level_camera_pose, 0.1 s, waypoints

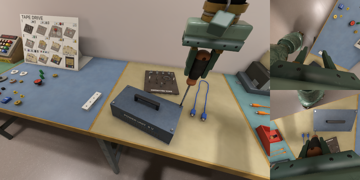R 164 177 262, 0 100 0, -96 -1 28, 32. L -361 130 234, 1 100 -1, 0 1 100, 50. Base. Head 0 43. Camera 1252, 0 68 73, 100 0 0
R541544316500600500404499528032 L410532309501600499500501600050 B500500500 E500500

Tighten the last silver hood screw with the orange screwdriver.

R541546316500600500404499528000 E497501
